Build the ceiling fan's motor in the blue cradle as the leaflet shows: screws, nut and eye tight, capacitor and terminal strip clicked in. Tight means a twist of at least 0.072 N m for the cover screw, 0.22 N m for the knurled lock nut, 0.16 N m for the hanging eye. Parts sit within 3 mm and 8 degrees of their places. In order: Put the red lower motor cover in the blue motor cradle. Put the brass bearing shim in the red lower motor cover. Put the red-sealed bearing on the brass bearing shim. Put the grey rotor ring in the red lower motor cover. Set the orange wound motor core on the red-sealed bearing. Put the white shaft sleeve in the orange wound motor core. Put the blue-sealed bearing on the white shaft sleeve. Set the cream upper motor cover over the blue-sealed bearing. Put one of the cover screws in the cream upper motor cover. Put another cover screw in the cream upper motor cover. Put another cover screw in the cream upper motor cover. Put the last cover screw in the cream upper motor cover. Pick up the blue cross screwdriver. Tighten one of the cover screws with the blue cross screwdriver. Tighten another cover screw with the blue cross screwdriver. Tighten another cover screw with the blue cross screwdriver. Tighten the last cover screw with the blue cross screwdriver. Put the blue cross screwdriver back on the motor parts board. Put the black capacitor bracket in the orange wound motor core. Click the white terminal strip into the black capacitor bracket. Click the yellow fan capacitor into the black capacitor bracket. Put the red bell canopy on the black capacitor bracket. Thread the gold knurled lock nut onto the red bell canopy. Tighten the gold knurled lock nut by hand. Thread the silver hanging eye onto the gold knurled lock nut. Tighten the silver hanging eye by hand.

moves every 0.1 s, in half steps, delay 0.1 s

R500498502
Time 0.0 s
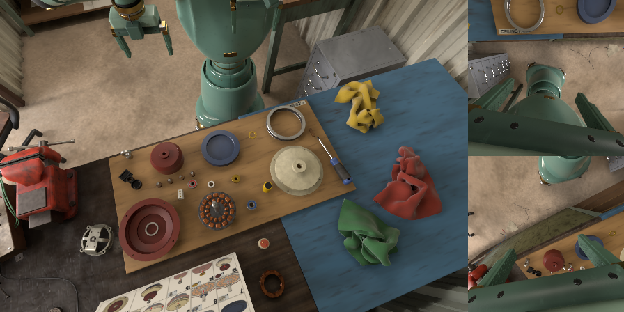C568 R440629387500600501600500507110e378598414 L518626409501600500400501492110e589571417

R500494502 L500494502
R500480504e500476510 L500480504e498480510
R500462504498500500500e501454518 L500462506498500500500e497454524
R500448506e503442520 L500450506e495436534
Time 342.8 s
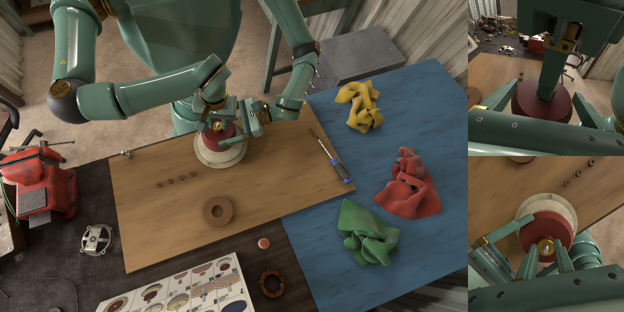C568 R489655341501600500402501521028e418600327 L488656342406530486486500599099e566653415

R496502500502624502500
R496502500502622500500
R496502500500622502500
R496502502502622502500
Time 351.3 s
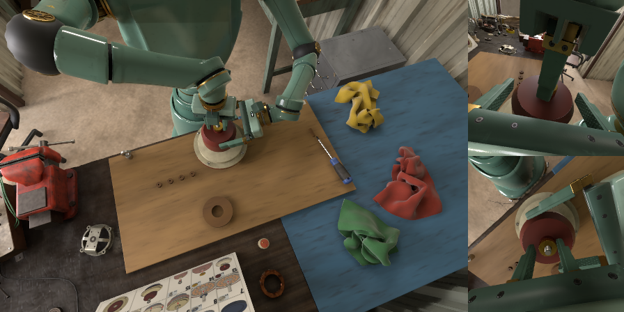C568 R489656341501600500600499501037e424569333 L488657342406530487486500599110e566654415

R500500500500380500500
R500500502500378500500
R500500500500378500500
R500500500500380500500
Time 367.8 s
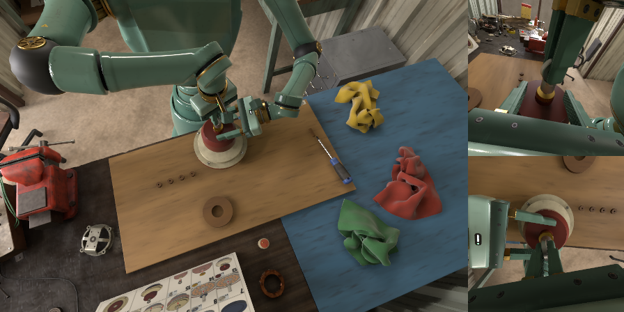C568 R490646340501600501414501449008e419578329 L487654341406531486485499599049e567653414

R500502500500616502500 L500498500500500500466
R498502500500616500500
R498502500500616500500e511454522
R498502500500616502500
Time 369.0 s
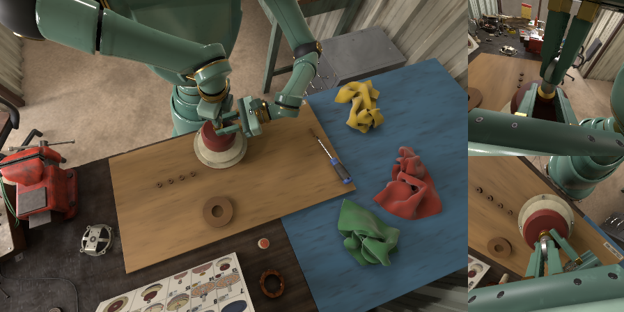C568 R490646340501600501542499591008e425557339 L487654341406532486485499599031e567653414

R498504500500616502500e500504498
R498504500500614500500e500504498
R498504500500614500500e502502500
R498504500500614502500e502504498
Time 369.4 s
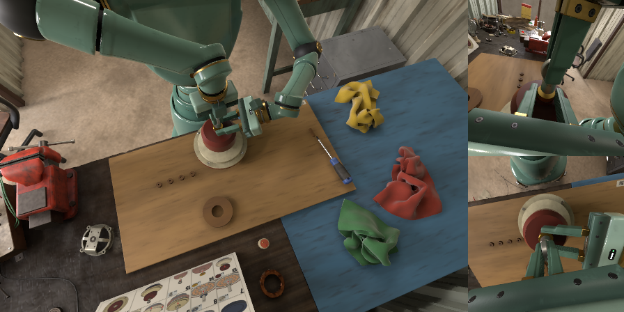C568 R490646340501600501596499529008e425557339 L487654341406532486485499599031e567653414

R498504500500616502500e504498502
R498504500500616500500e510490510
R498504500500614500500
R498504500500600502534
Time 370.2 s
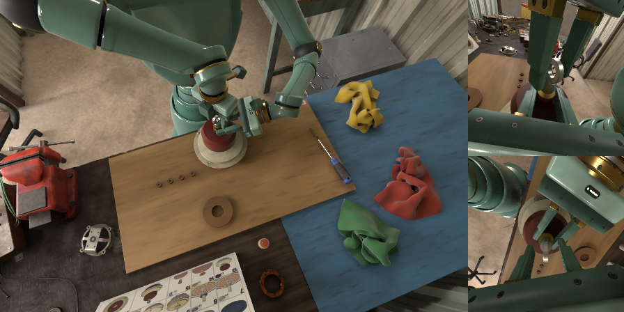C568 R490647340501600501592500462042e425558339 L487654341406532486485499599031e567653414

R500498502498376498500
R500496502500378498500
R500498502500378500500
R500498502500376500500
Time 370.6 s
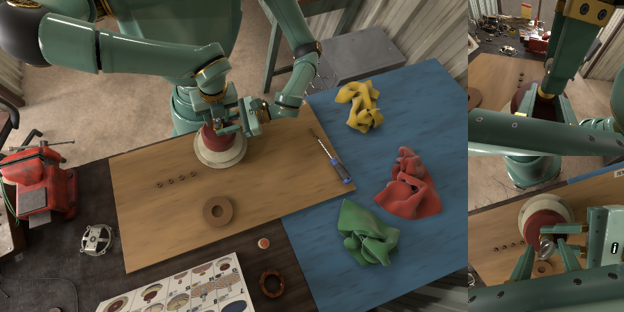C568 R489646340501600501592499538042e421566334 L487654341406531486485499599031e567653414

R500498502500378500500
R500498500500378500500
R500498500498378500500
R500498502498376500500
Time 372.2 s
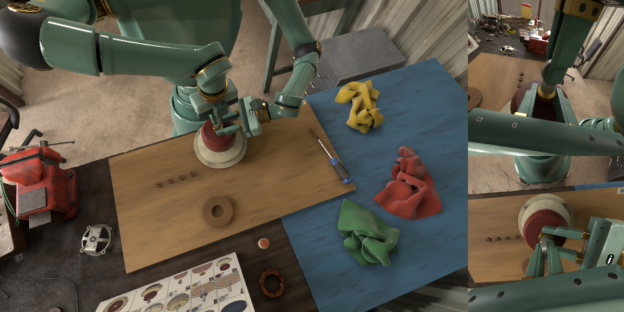C568 R490646340501600501593499537008e421567333 L487654341406532486485499599031e567653414

R498500500500624502500
R498500500500624500500
R498500500500624500500
R498500500500614502500
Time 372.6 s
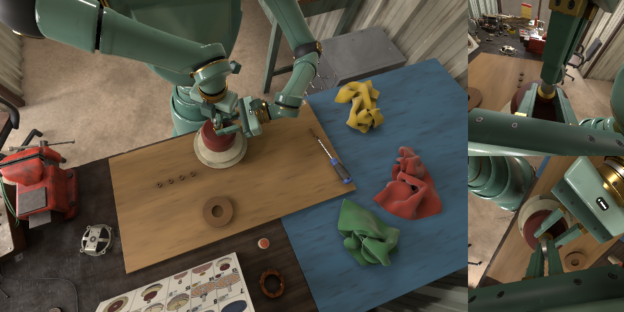C568 R490646340501600501587499450008e425557340 L487654341406532486485499599031e567653414

R498500500500574502500
hold
R498500500500504500500
hold
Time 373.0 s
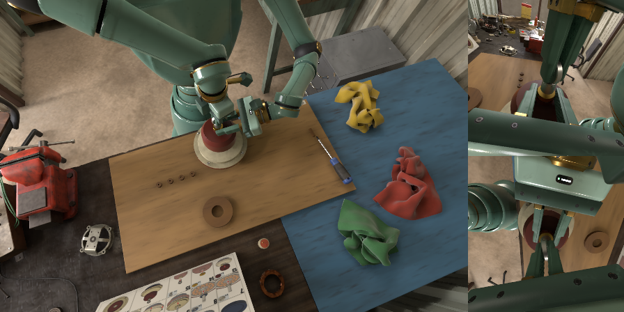C568 R490646340501600501557500418008e429551345 L487654341406532486485499599031e567653414

hold
R498500500500448500534
R498500502500398500500
R498500502500378500500
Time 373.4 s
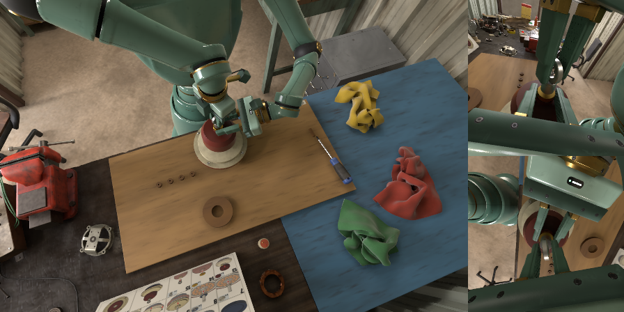C568 R489646340501600501581500442042e426555341 L487654341406531486485499599031e567653414

R500498502500376500500
R500498500500376500500
R500498500500376498500
R500500502500376498500
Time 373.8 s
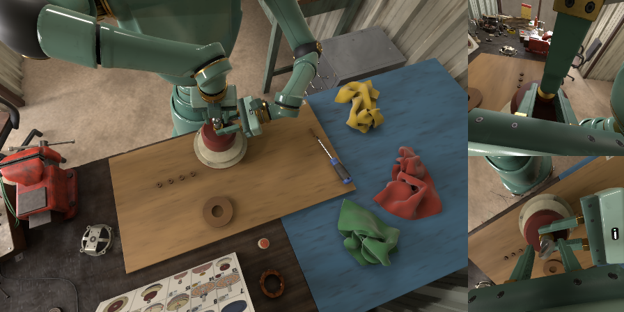C568 R489646340501600501596499528042e421566334 L487654341406531486485499599031e567653414

R500500502498378500500
R500500502498378500500
R500498502500378500500
R500500500500376500500
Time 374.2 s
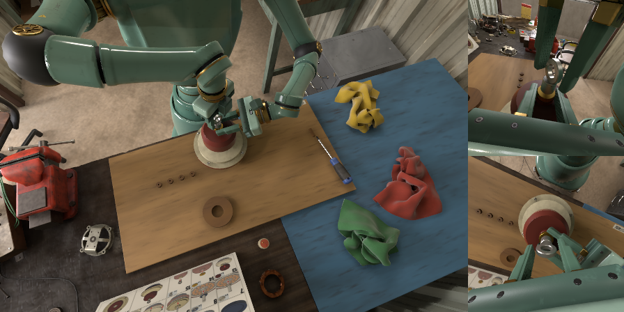C568 R489646341501600501548499588042e420573330 L487654341406531486485499599031e567653414

R500500500500378500500
R500500502500378500500
R500498502500394498465
R500500500498476500500
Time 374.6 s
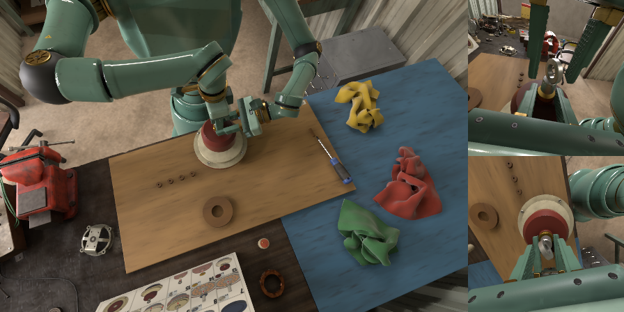C568 R489646340501600501462499593042e419584328 L487654341406531486485499599031e567653414

R500500502498568500500
R500500502500614500500
R498500502500624500500
R498500500500626500497
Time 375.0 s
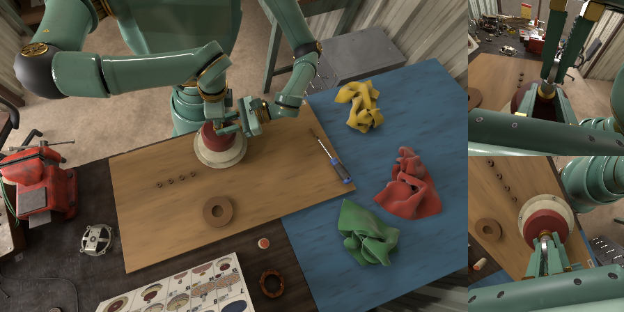C568 R490646340501600501507499600008e419581328 L487654341406532486485499599031e567653414

R498500500500624502504
R498500500502622502500
R498500500500624502500
R498500502500624502500
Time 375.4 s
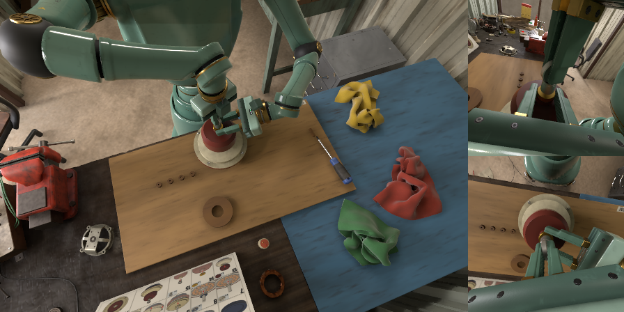C568 R490646340501600501583499556008e420570332 L487654341406532486485499599031e567653414

R498500502500622502500
R498500502500622502500
R498502500500622502500
R498502500500624502500
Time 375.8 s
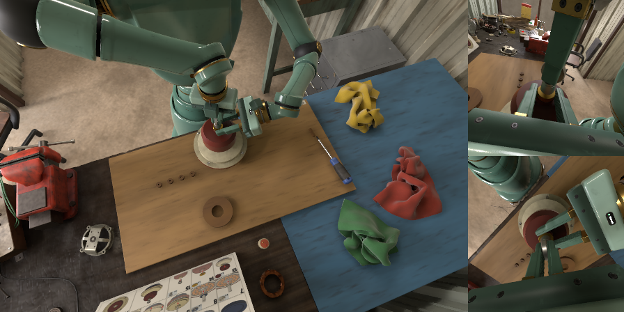C568 R490646340501600501596499471008e424560337 L487654341406532486485499599031e567653414

R498502500500608502534
R498502500500524500500
R498500502500432500500
R498498502500384500500
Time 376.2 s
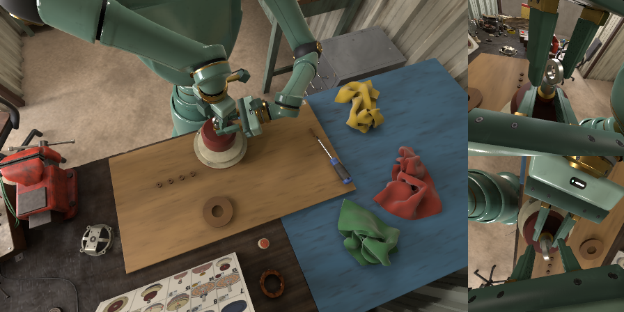C568 R490646340501600501575500434042e427553343 L487654341406531486485499599031e567653414

R500498500500376500500
R500498500500378500500
R500498502500378500500
R500500502500378498500
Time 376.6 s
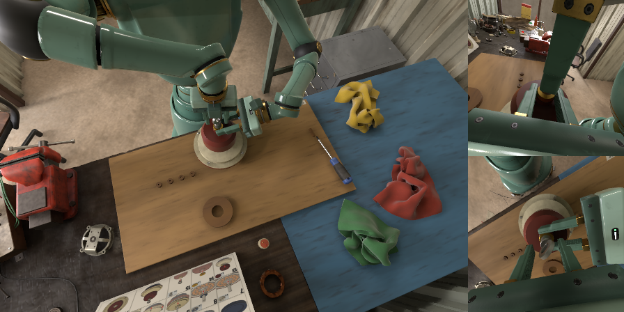C568 R490646340501600501599499517042e422563335 L487654341406531486485499599031e567653414

R500500502500376498500
R500500502498376500500
R500500502498378500500
R500500500500378500500
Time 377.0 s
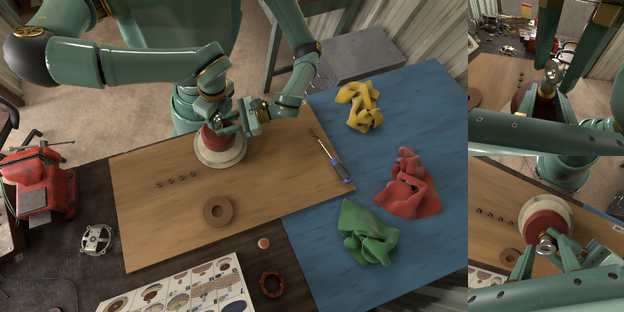C568 R490646341501600501548499588042e420574330 L487654341406532486485499599031e567653414

R500498500500378500500
R500498500500376500500
R500500502500392498465
R500500502500478500500
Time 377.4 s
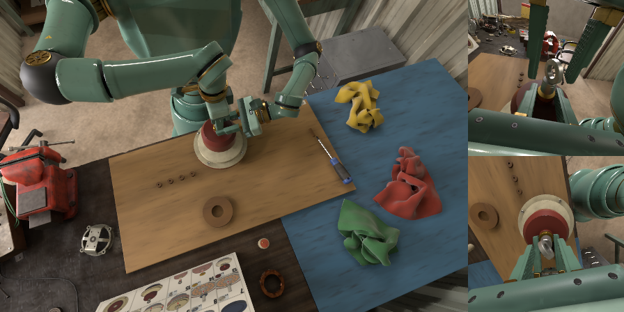C568 R490646340501600501462499593042e419584328 L487654341406532486485499599031e567653414

R498500502500568500500
R498498502498614500500
R498498502500624502500
R498500502500624502500
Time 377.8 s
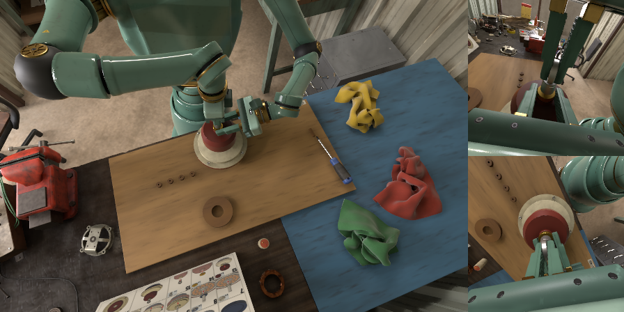C568 R489646340501600500507499600008e419581328 L487654341406532486485500599031e567653414

R498500502500624502497
R498500502500624500504
R498500500500624500500
R498500500502624502500
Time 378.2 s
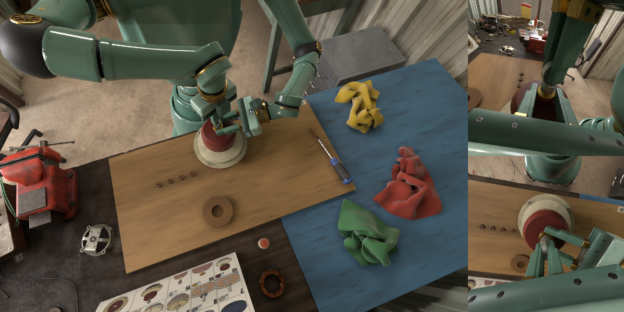C568 R490646340501600500583499556008e420570332 L487654341406532486485499599031e567653414

R498500500502622502500
R498500502500624502500
R498500502500622502500
R498500502500624502500
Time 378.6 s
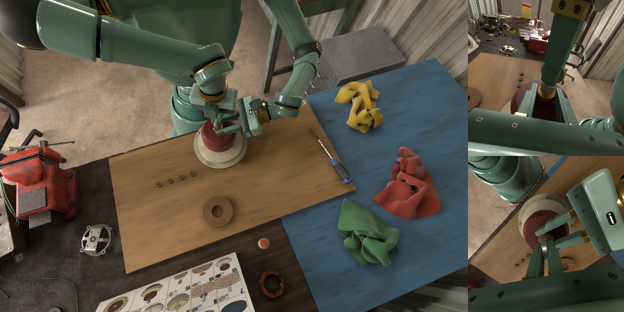C568 R490646340501600501596499471008e424560337 L487654341406532486485499599031e567653414

R498500500500616502500
R498500500500574502500
hold
hold
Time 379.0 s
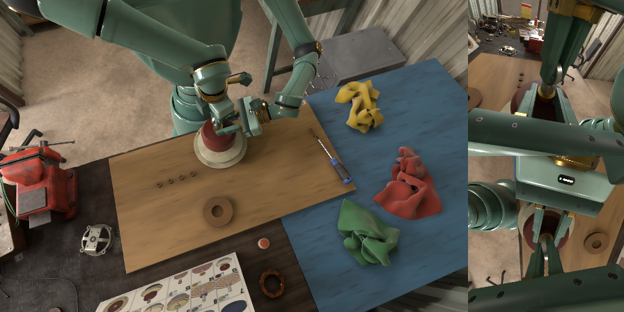C568 R490646341501600501557500418008e428552344 L487654341406531486485499599031e567653414

hold
R498500502500450500534
R498500502500400500500
R498500500500378500500
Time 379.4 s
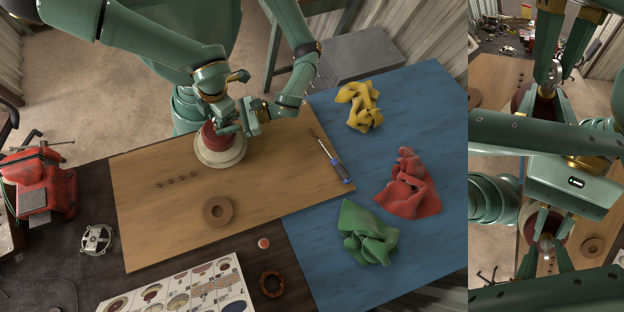C568 R490646341501600501582500442042e426556340 L487654341406531486485499599031e567653414

R500500500500376500500
R502498502500378500500
R500498502500378500500
R500500502500378498500
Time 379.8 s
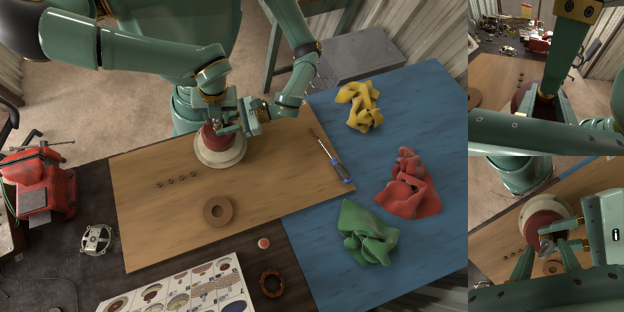C568 R490646341500600501598499517042e422564335 L487654341406531486485499599031e567653414

R500500502500378498500
R500498502498378498500
R500498502498378500500
R500500500498376500500
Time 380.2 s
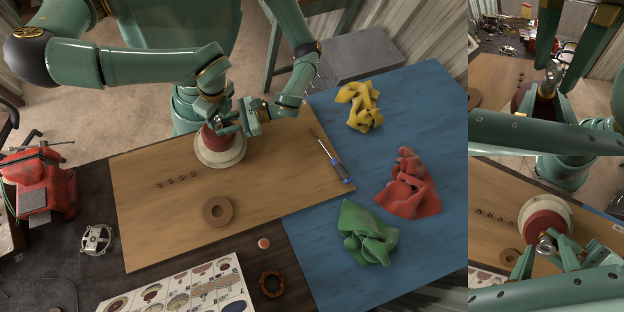C568 R489646341501600501548499588042e419574330 L487654341406531486485499599031e567653414

R500500500500376500500
R498500500500378500500
R500500502500394500465
R500500502500476500500
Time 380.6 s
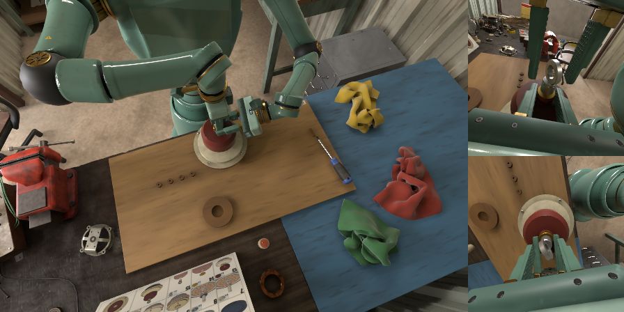C568 R489647340501600501462499593039e418584327 L487654341406532486485499599031e567653414

R500500502500568500500
R498500502500614500500
R498500502500624502500
R498500502500624502497
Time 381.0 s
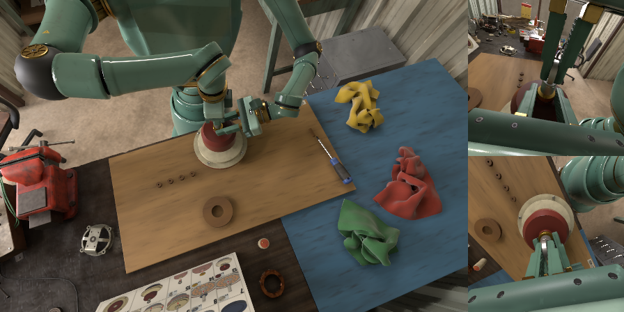C568 R489647340501600501507499600008e418581328 L487654341406532486485499599031e567653414

R498500502500624502504
R498500502500622502500
R498500502502624502500
R498500502502624502500
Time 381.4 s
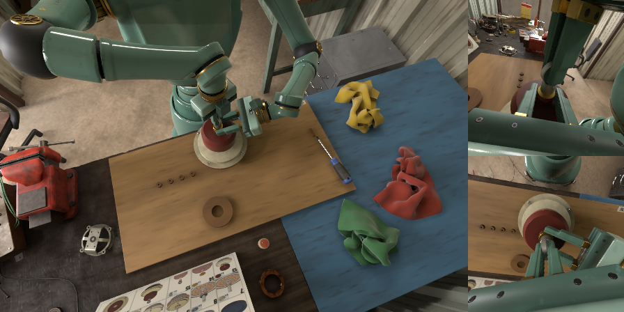C568 R490647340501600500582499557008e420570332 L487654341406532486485499599031e567653414

R498500502500624502500
R498500502500622502500
R498500502500624502500
R498502500500622500500
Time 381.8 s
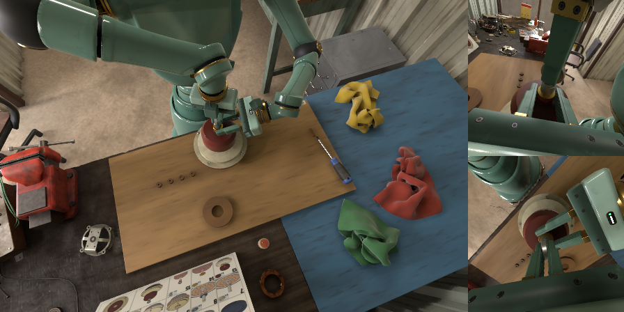C568 R490646340501600500591499459008e425557339 L487654341406532486485499599031e567653414

R498502500500604500534
R498500500500522500500
R498500502500434500500
R498498502500386500500
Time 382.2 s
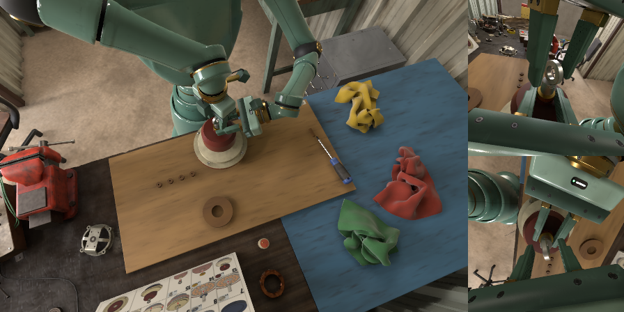C568 R490647341501600501575500434042e427554342 L487654341406531486485499599031e567653414

R500498500500376500500
R500498500500376500500
R500500502500376500500
R500500502500378500500
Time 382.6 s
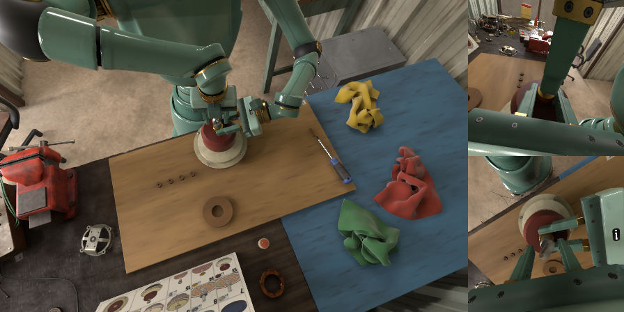C568 R489647341501600501599499517042e422564335 L487654341406531486485499599031e567653414

R500500500500378498500
R500498500500376498500
R500498502498376500500
R500500502498378500500
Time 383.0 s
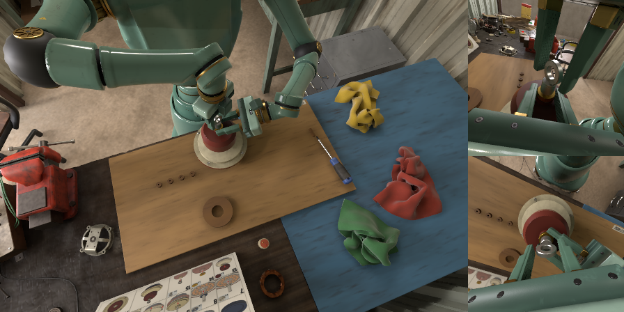C568 R489647340501600501548499588042e419574330 L487654341406532486485499599031e567653414

R500500502500378500500
R500500500500376500500
R500500500500394498465
R500500502500478500500
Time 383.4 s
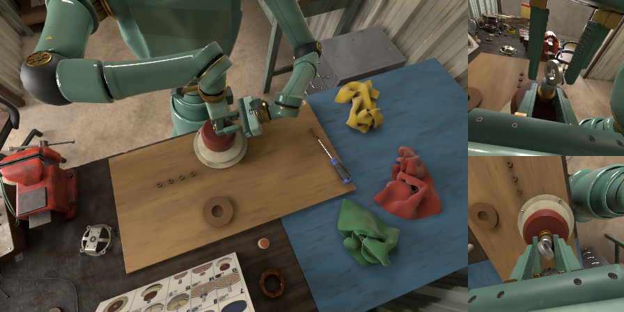C568 R489647340501600501462499593039e419584328 L487654341406532486485499599031e567653414

R498500502500568500500
R498498502500614500500
R498500502500624502500
R498500502500624502497
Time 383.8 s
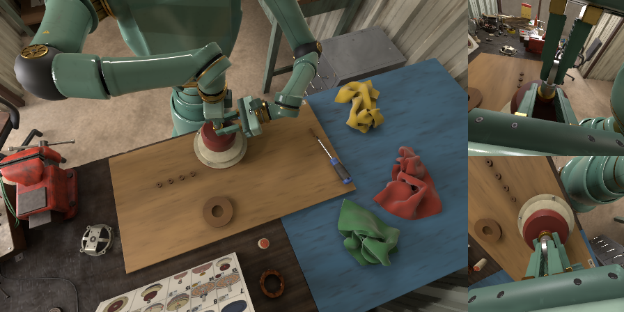C568 R489647340501600501519499598008e419579329 L487654341406532486485499599031e567653414

R498500502500622502504
R498500502502622502500
R498500502502622502500e511458518
R498500502500624502500
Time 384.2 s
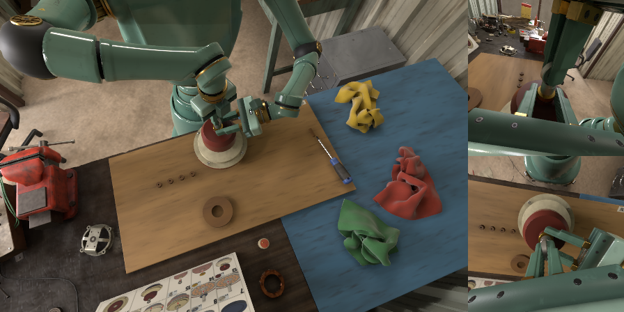C568 R490647340501600501583499556008e420571332 L487654341406532486485499599031e567653414

R498500502500622502500
R498500502502622502500
R498500500502622502500
R498500500500624502500
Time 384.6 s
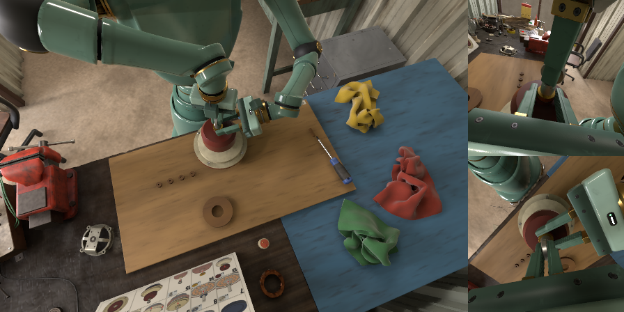C568 R490647341501600501595499470008e424561337 L487654341406532486485499599031e567652414

R496500502500614502500
R496500500500572500500
R498500500500528502500
R498500500
